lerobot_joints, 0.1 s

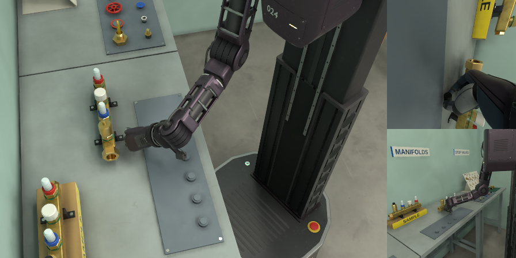R joints 6 -2 -17 71 -54 -76 24, 408 -217 13, -30 -71 -63, 95 -26 -16, 5, tips 12 27 104, 13 53 105, 6 37 55, -8 34 50, -18 34 45. Torso joints 849. Base. Camera 786 499 1123, -38 -46 -80, -77 63 0
{"j1.pos": 5.9, "j2.pos": -1.5, "j3.pos": -16.6, "j4.pos": 71.4, "j5.pos": -54.4, "j6.pos": -76.2, "j7.pos": 24.1, "grip.pos": 7, "thumb_x.pos": 12.1, "thumb_y.pos": 26.9, "thumb_z.pos": 104.2, "index_x.pos": 13.3, "index_y.pos": 52.8, "index_z.pos": 105.2, "middle_x.pos": 5.6, "middle_y.pos": 36.9, "middle_z.pos": 55.1, "ring_x.pos": -8.1, "ring_y.pos": 34.4, "ring_z.pos": 49.6, "little_x.pos": -17.8, "little_y.pos": 33.9, "little_z.pos": 45.1, "t1.pos": 849.5, "forward.pos": 0.0, "left.pos": 0.0, "turn_left.pos": 0.0}

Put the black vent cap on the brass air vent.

{"j1.pos": 4.9, "j2.pos": -1.2, "j3.pos": -16.0, "j4.pos": 74.8, "j5.pos": -52.9, "j6.pos": -76.3, "j7.pos": 22.5, "grip.pos": 0, "thumb_x.pos": 13.2, "thumb_y.pos": 33.7, "thumb_z.pos": 102.3, "index_x.pos": 14.2, "index_y.pos": 45.8, "index_z.pos": 103.3, "middle_x.pos": 5.6, "middle_y.pos": 36.9, "middle_z.pos": 55.0, "ring_x.pos": -8.2, "ring_y.pos": 34.5, "ring_z.pos": 49.4, "little_x.pos": -17.4, "little_y.pos": 33.9, "little_z.pos": 45.1, "t1.pos": 849.5, "forward.pos": 0.0, "left.pos": 0.0, "turn_left.pos": 0.0}
